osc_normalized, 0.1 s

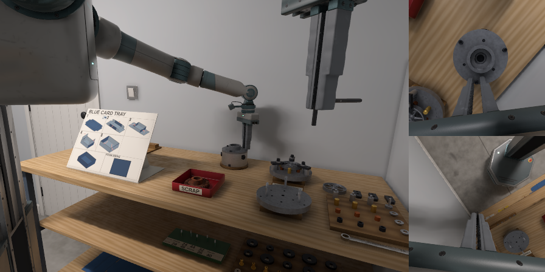R 426 -359 370, 0 0 -100, -6 100 0, 4. L 757 361 97, 0 0 -100, 1 100 0, 16. Base. Camera 167 -599 390, 35 91 -21, 93 -36 1

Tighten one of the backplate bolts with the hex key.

[0.000, 0.000, 0.000, 0.000, 0.000, 0.000, 1.00, 0.000, 0.001, 0.002, 0.002, -0.001, 0.330, 0.75, 0.000, 0.000, 0.000]
